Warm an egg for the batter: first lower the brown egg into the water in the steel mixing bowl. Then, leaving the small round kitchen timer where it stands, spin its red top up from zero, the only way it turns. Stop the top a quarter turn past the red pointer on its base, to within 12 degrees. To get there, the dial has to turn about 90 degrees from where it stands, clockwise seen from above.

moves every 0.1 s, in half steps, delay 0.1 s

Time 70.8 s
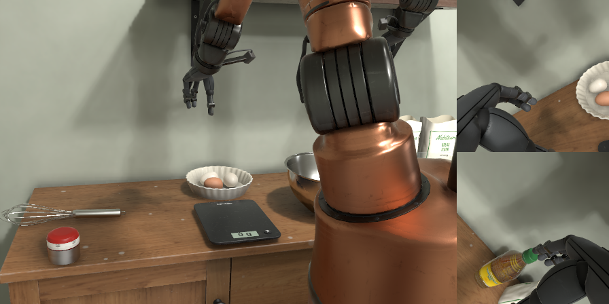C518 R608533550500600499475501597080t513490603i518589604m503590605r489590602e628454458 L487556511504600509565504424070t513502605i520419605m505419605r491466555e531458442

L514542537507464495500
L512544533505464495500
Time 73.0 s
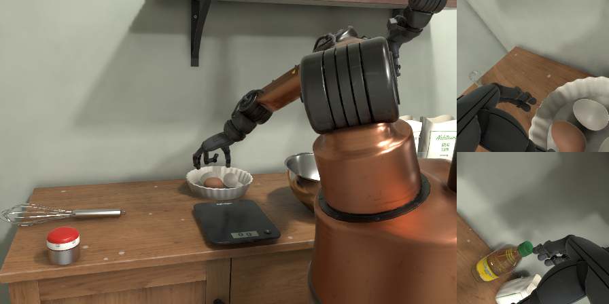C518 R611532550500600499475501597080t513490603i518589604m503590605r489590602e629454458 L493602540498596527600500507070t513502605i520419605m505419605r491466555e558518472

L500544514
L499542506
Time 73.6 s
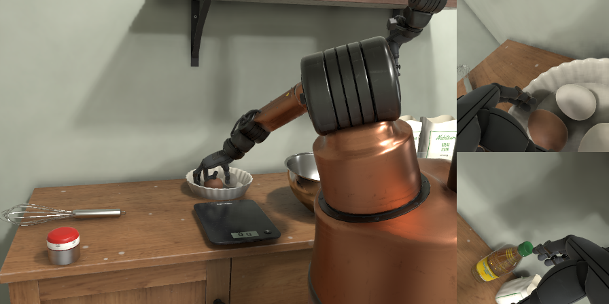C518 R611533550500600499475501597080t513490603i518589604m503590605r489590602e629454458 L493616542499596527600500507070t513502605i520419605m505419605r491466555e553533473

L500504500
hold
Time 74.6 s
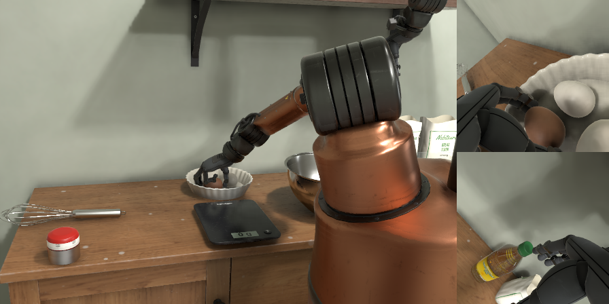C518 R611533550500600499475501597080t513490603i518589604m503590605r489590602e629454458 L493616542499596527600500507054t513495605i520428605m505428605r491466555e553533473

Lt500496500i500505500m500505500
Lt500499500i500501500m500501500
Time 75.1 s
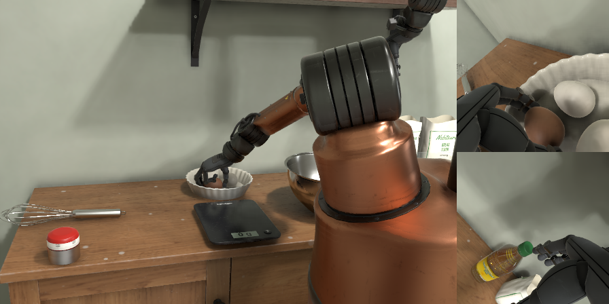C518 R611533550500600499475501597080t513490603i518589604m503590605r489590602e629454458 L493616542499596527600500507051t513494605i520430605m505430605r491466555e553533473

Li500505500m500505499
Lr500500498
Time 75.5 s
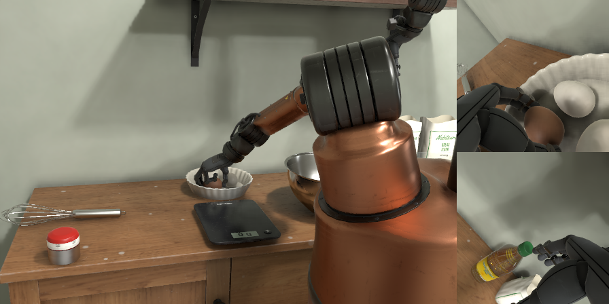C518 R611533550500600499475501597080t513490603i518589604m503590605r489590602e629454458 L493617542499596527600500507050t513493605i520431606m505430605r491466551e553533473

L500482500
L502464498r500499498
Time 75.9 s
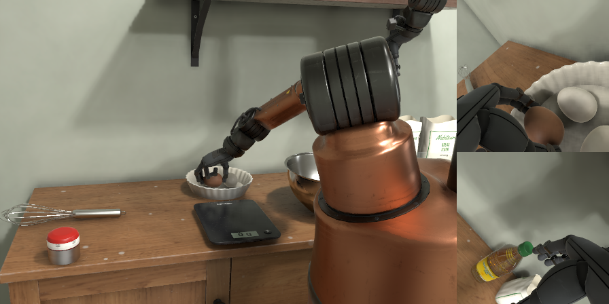C518 R611533550500600499475501597080t513490603i518589604m503590605r489590602e629454458 L493610542498596527600500507050t513493605i520431606m505430605r491465549e555527473

L520432496498510500500r500499498
L531428490494520501500
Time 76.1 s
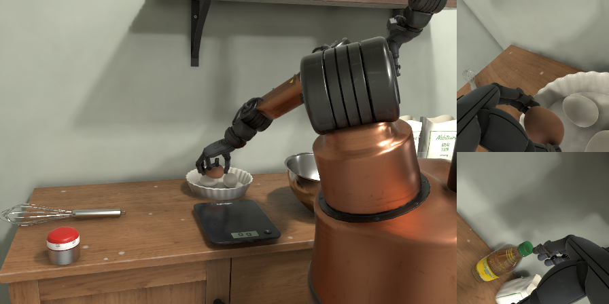C518 R611533550500600499475501597080t513490603i518589604m503590605r489590602e629454458 L494604542499596527600500505050t513493605i520431606m505430605r491465549e556524473

L547420486490526499500
L558416483490528499500
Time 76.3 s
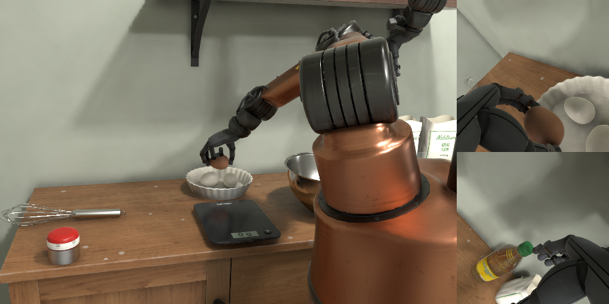C518 R611533550500600499475501597080t513490603i518589604m503590605r489590602e629454458 L500594540502597524600500494050t513493605i520431606m505430605r491464547e561511470

L570422480490528499500
L580436478490528499500
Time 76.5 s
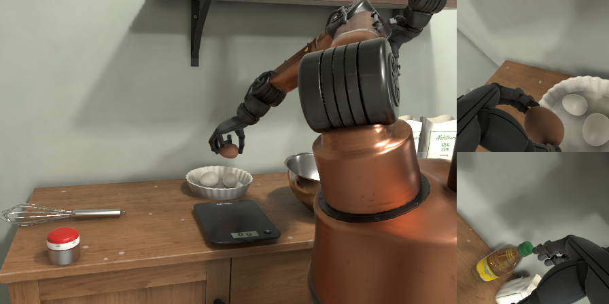C518 R611533550500600499475501597080t513490603i518589604m503590605r489590602e629454458 L507585538504598520599499483050t513493605i520431606m505430605r491464547e565501467

L584454478490532497500
L582470478488534497500
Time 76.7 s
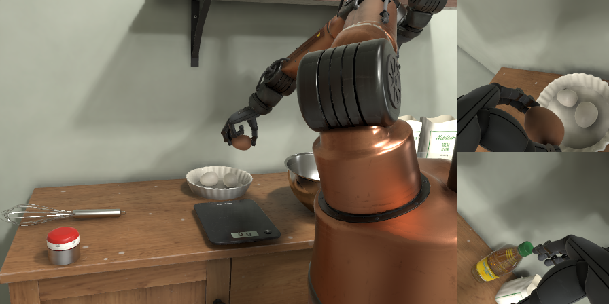C518 R611533550500600499475501597080t513490603i518589604m503590605r489590602e629454458 L517580536507599515596498472050t513493605i520431606m505430605r491464547e569493463

L590484477488534499500
L600494474488534499500
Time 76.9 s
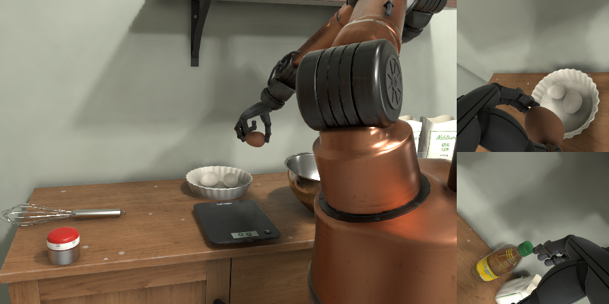C518 R611533550500600499475501597080t513490603i518589604m503590605r489590602e629454458 L526578533509599510591496460050t513493605i520431606m505430605r491464547e572488459

L604496474488534497500
L604498474488534497500
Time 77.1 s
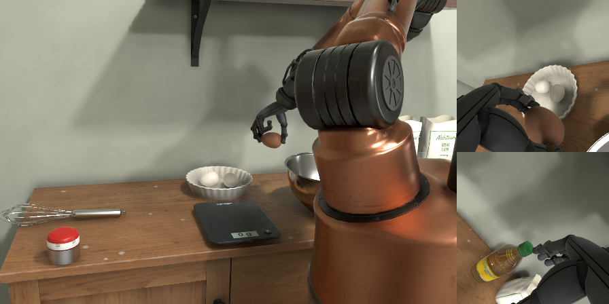C518 R611533550500600499475501597080t513490603i518589604m503590605r489590602e629454458 L538578530510599504585493449050t513493605i520431606m505430605r491464547e576485455

L602502474490534497500
L598506474490534499500
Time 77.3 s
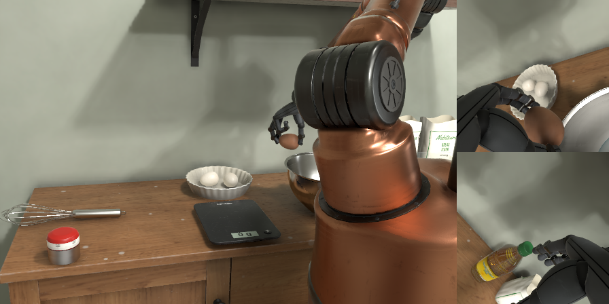C518 R611533550500600499475501597080t513490603i518589604m503590605r489590602e629454458 L549578527511599499578490438050t513493605i520431606m505430605r491464547e579483452

L584514478488532499500
L568524482490530497500
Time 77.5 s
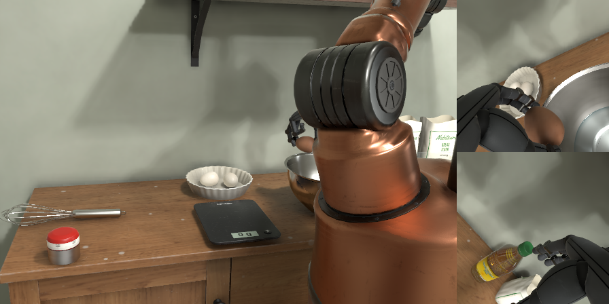C518 R611532550500600499475501597080t513490603i518589604m503590605r489590602e629454458 L558580524511599493570487430050t513493605i520431606m505430605r491464547e581482450

L557540485494522497500
L549556486496512498500
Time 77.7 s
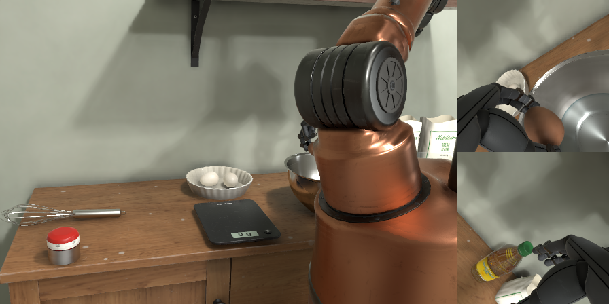C518 R611533550500600499475501597080t513490603i518589604m503590605r489590602e629454458 L564584523511599489563485424050t513493605i520431606m505430605r491464547e582483450

L539568489498506500500
L528574495498506500500
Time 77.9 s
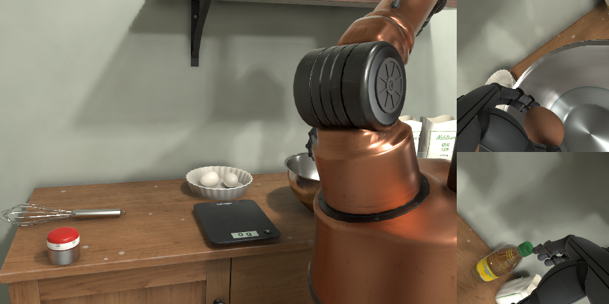C518 R611533550500600499475501597080t513490603i518589604m503590605r489590602e629454458 L569591521511599488561484423050t513493605i520431606m505430605r491464547e585488451

L518576496498506500500
L512574497498504498500
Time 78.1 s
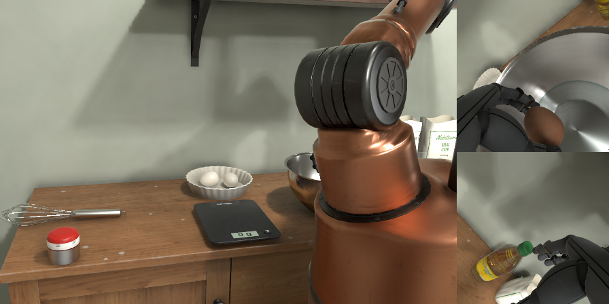C518 R611533550500600499475501597080t513490603i518589604m503590605r489590602e629454458 L571600521510599487559483421050t513493605i520431606m505430605r491464547e586494453

L508562497500504498500
L506544499500504500500
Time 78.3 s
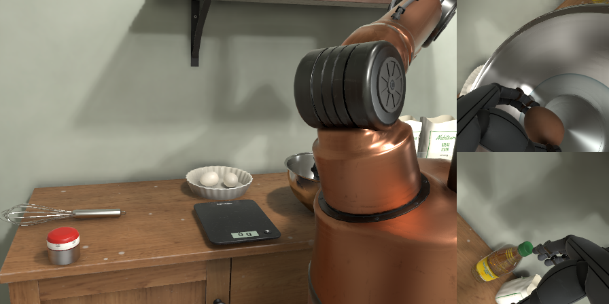C518 R611533550500600499475501597080t513490603i518589604m503590605r489590602e629454458 L572607521511598486558482421050t513493605i520431606m505430605r491464547e587499455

L504522500
hold
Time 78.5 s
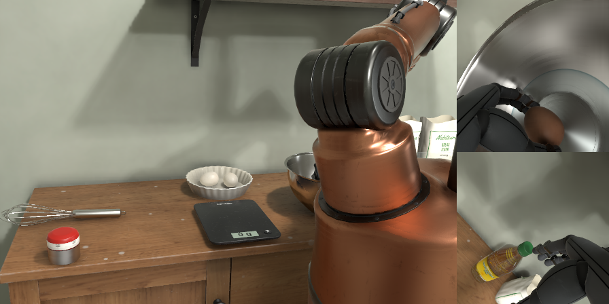C518 R611533550500600499475501597080t513490603i518589604m503590605r489590602e629454458 L572610521510598486558483420050t513493605i520431606m505430605r491464547e587502456

hold
hold
Lt501491500
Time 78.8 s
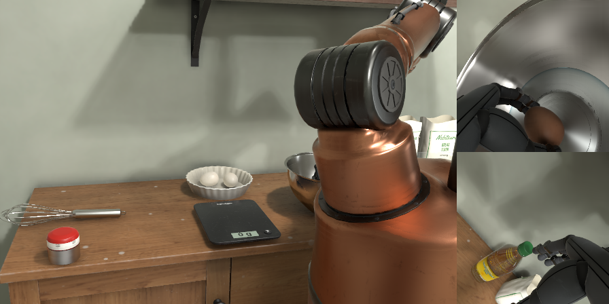C518 R611533550500600499475501597080t513490603i518589604m503590605r489590602e629454458 L572610521510598486558483420050t513493605i520431606m505430605r491464547e587502456

hold
hold
hold
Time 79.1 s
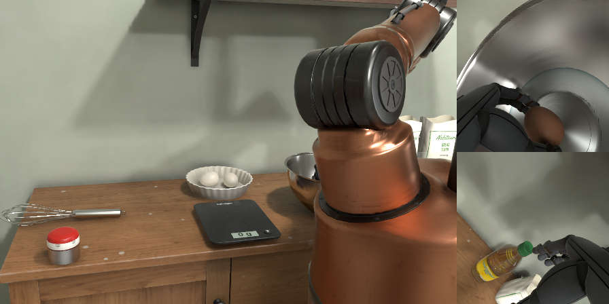C518 R611533550500600499475501597080t513490603i518589604m503590605r489590602e629454458 L572610521510598486558483420050t513493605i520431606m505430605r491464547e587502456

L500500498
L500504498
L500510500
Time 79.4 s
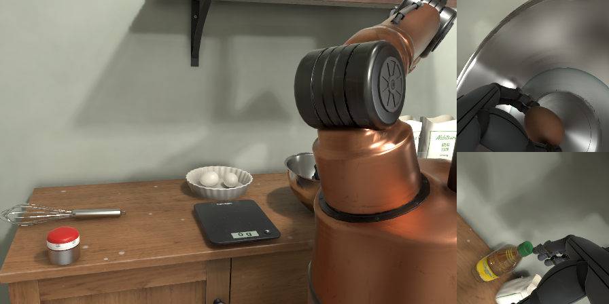C518 R611533550500600499475501597080t513490603i518589604m503590605r489590602e629454458 L572610520510598486558483420050t513493605i520431606m505430605r491464547e587502456

L500512500
L500510500
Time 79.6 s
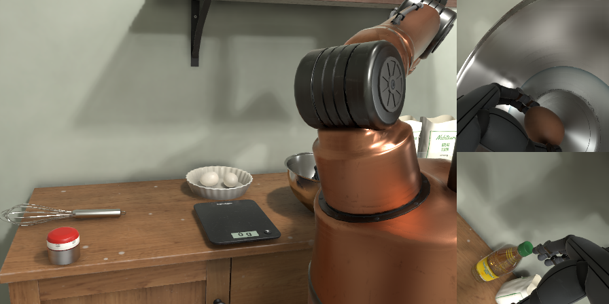C518 R611533550500600499475501597080t513490603i518589604m503590605r489590602e629454458 L572611520510598486558483420050t513493605i520431606m505430605r491464547e587502456

L500510500
L500510500
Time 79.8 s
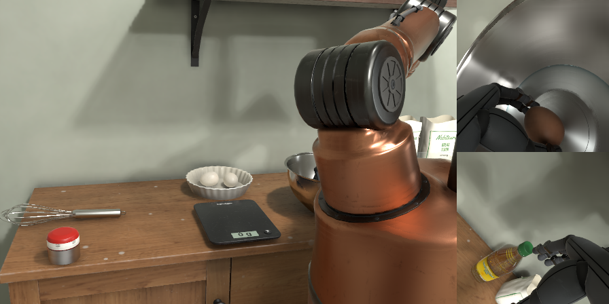C518 R611533550500600499475501597080t513490603i518589604m503590605r489590602e629454458 L572612520510598486558483420050t513493605i520431606m505430605r491464547e587503456

L500510500
L500510500
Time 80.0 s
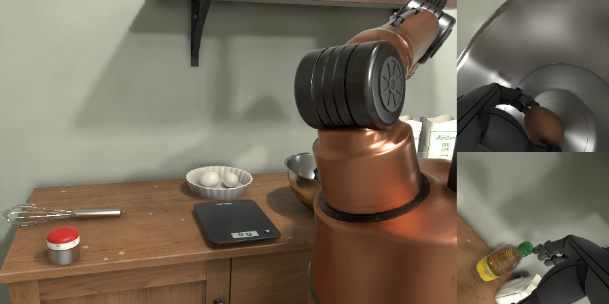C518 R611533550500600499475501597080t513490603i518589604m503590605r489590602e629454458 L572613520510598486558483420050t513493605i520431606m505430605r491464547e587505456

L500512498
L500510498
